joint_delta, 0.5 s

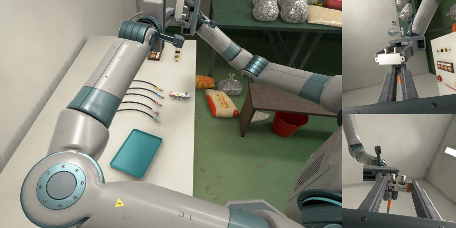R joints 64 19 -25 65 -23 79 -149, 675 -100 1288, -31 80 52, 21 -47 86, 54. L joints 108 34 -89 99 104 -20 93, 695 -70 1278, 40 -89 -20, -8 18 -98, 10. Torso joints 642. Camera 239 440 1584, 43 -49 -76, -75 -66 0

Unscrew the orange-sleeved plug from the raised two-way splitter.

R641535412416393628522490 L588412500354628200433490
